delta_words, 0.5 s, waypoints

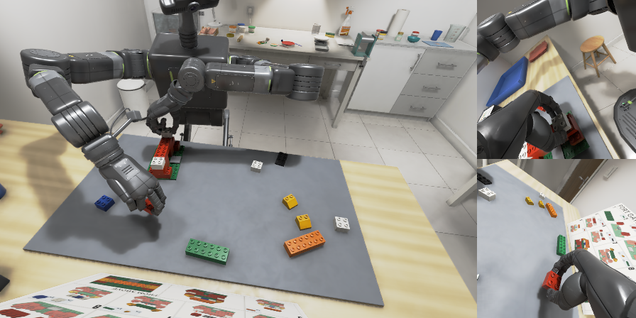R -191 451 322, 0 100 0, 87 0 -50, 27, tips 15 26 124, 23 68 125, 6 68 125, -10 43 56, -22 42 51. L -213 434 599, 0 100 0, 100 0 -2, 28, tips 15 -25 124, 24 -68 125, 6 -68 125, -10 -40 63, -22 -39 57. Base. Camera 525, 4 68 74, 100 -5 0

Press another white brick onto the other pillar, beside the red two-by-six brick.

R down 1 tipaway 0 close 15t502515496i499492498m500494498r500500500l500500500 L left 1 up 12 away 6 ccw 1 close 17t501483496i499508498m499508497r500500495l501498496 B500500500
